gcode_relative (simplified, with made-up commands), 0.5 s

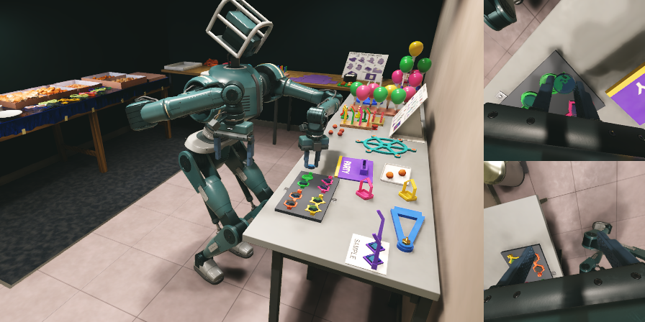R 356 -387 920, 0 0 -100, -97 -24 0, 100. L 418 27 768, -1 0 -100, 65 76 0, 32. Base. Camera 976 -1097 1349, -58 70 -42, 77 64 1

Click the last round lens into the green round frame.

T2 G91 G1 X4.9 Y-27.8 Z-7.4 A0.2 B0.0 C-0.6 S0.0
